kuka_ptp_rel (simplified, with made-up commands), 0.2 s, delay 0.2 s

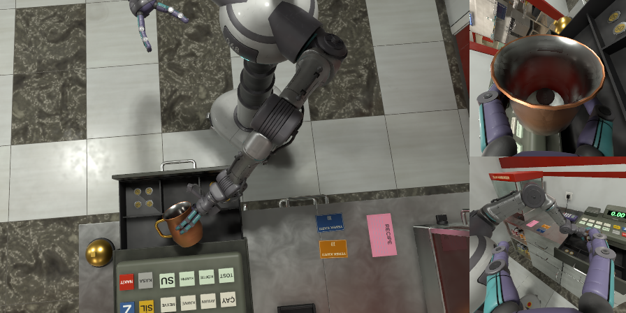R joints 142 75 70 126 -14 -39 41, 252 -90 411, 16 97 -18, 99 -15 5, 83, tips 0 -50 96, 8 49 97, -8 49 97. L joints 117 5 1 83 -26 35 34, 546 172 159, 90 -20 -38, -42 -28 -86, 68, tips 0 39 97, 8 -40 97, -8 -41 97. Torso joints 404. Camera 443 260 1039, -13 -11 -99, -65 76 0

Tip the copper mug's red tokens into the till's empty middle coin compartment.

L: PTP_REL {A1 -4.99, A2 -1.21, A3 -1.53, A4 -5.55, A5 -2.96, A6 2.80, A7 -3.26}
L: GRIP(53.2)
